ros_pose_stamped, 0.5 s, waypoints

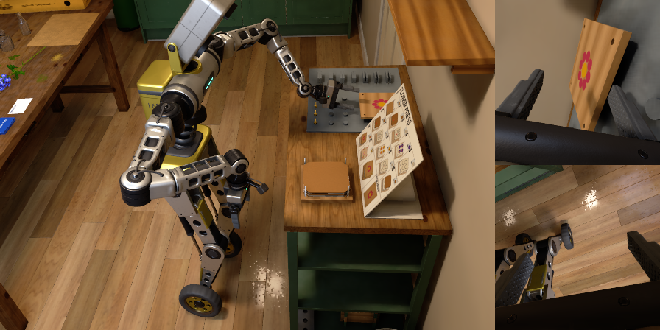R 300 -340 124, 0 0 -100, 0 -100 0, 110. L 584 385 90, 97 12 -20, -20 -2 -98, 76. Base. Camera 667 -1326 1253, -24 71 -67, 96 25 -8
right_pose: {position: {x: 0.3002, y: -0.3399, z: 0.1237}, orientation: {x: -1.000, y: 0.000, z: 0.000, w: 0.000}}
right_gripper: {position: 0.1100}
left_pose: {position: {x: 0.5837, y: 0.3850, z: 0.0896}, orientation: {x: -0.580, y: 0.513, z: -0.419, w: 0.474}}
left_gripper: {position: 0.0759}
base: {forward: 0.0000, left: 0.0000, turn_left: 0.000}

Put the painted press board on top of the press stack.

right_pose: {position: {x: 0.2998, y: -0.3398, z: 0.1239}, orientation: {x: -1.000, y: 0.000, z: 0.000, w: 0.000}}
left_pose: {position: {x: 0.5841, y: 0.3929, z: 0.0761}, orientation: {x: -0.580, y: 0.513, z: -0.419, w: 0.474}}
